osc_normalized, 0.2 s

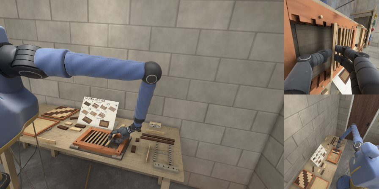R 341 -603 70, 23 74 -64, 25 58 77, 2, tips 0 -9 175, 15 16 177, -15 15 178. Base. Camera -637 -641 790, 94 -18 -29, -16 -98 9

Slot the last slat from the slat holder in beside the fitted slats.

[-0.001, 0.000, -0.015, -0.009, -0.036, 0.005, 1.00, 0.000, 0.000, 0.000, 0.000, 0.000, 0.000, 0.000, 0.000, 0.000, 0.000, 0.000, 0.000]
